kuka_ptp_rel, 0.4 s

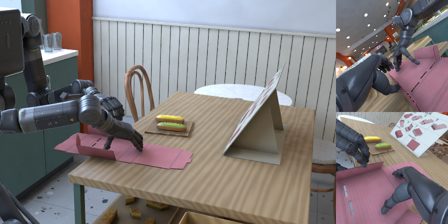R joints 47 12 -38 66 61 -62 -11, 565 -8 876, -16 30 -94, 76 64 8, 96, tips 13 -14 121, 21 106 124, 4 107 125, -12 107 122, -28 102 104. L joints 1 8 -15 116 23 -38 -13, 481 72 923, 57 -29 -77, -68 35 -64, 51, tips 13 -13 124, 21 -79 125, 4 -79 125, -12 -80 122, -27 -82 109. Torso joints 344. Base. Camera 1140 -1173 1443, -31 89 -32, 94 34 4

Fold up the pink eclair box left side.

R: PTP_REL {A1 0.01, A2 0.02, A3 0.01, A4 0.09, A5 -0.03, A6 -0.05, A7 0.07}
R: SET_thumb({thumb_x 2.3, thumb_y 0.1, thumb_z -0.5})
L: PTP_REL {A1 -2.01, A2 -5.87, A3 -1.74, A4 -0.09, A5 -16.43, A6 1.18, A7 8.85}
L: GRIP(43.2)
L: SET_thumb({thumb_x 3.3, thumb_y -1.7, thumb_z 0.1})
